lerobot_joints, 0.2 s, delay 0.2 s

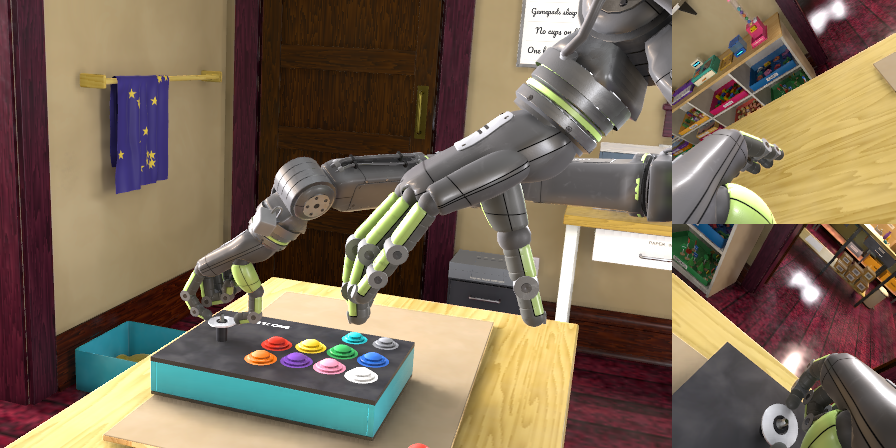R joints 86 29 -88 66 58 -64 54, 681 -201 84, 0 2 -100, 98 -18 0, 19, tips 16 23 107, 17 70 108, 6 45 64, -10 42 58, -22 41 52. L joints 101 65 -63 121 82 -98 53, 423 267 293, 0 0 -100, -100 0 0, 96, tips 15 12 123, 21 -106 124, 4 -106 125, -13 -107 122, -28 -104 102. Torso joints 369. Base. Camera 469 773 461, 6 -97 -23, -100 -8 5
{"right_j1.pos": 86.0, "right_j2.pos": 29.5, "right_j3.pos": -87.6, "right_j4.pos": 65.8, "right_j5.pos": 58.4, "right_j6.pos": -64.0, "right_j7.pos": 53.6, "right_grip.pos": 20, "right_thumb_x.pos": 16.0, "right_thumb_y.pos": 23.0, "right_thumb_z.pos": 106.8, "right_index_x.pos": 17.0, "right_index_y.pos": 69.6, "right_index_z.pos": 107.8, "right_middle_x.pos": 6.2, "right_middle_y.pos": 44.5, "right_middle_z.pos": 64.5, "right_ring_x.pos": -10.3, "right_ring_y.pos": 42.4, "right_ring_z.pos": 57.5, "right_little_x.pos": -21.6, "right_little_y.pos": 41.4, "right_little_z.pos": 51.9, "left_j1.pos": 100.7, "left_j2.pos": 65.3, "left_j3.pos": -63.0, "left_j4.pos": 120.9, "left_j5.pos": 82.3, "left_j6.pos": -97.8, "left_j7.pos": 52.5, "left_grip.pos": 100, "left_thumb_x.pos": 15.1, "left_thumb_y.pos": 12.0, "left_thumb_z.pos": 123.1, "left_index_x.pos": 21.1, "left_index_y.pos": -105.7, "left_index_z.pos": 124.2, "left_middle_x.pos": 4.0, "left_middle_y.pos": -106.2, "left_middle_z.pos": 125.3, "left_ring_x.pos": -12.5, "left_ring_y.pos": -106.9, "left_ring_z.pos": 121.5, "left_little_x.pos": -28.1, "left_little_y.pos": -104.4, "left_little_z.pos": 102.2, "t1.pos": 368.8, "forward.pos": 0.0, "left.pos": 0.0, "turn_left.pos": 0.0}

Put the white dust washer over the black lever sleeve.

{"right_j1.pos": 84.9, "right_j2.pos": 29.4, "right_j3.pos": -87.7, "right_j4.pos": 65.7, "right_j5.pos": 57.5, "right_j6.pos": -63.1, "right_j7.pos": 54.1, "right_grip.pos": 4, "right_thumb_x.pos": 15.6, "right_thumb_y.pos": 26.0, "right_thumb_z.pos": 105.6, "right_index_x.pos": 17.2, "right_index_y.pos": 65.4, "right_index_z.pos": 106.4, "right_middle_x.pos": 6.3, "right_middle_y.pos": 44.6, "right_middle_z.pos": 64.5, "right_ring_x.pos": -10.7, "right_ring_y.pos": 41.9, "right_ring_z.pos": 57.4, "right_little_x.pos": -20.9, "right_little_y.pos": 40.6, "right_little_z.pos": 52.5, "left_j1.pos": 100.7, "left_j2.pos": 65.3, "left_j3.pos": -63.0, "left_j4.pos": 120.9, "left_j5.pos": 82.3, "left_j6.pos": -97.8, "left_j7.pos": 52.5, "left_grip.pos": 100, "left_thumb_x.pos": 15.1, "left_thumb_y.pos": 12.0, "left_thumb_z.pos": 123.1, "left_index_x.pos": 21.1, "left_index_y.pos": -105.7, "left_index_z.pos": 124.2, "left_middle_x.pos": 4.0, "left_middle_y.pos": -106.2, "left_middle_z.pos": 125.3, "left_ring_x.pos": -12.5, "left_ring_y.pos": -106.9, "left_ring_z.pos": 121.5, "left_little_x.pos": -28.1, "left_little_y.pos": -104.4, "left_little_z.pos": 102.2, "t1.pos": 368.8, "forward.pos": 0.0, "left.pos": 0.0, "turn_left.pos": 0.0}
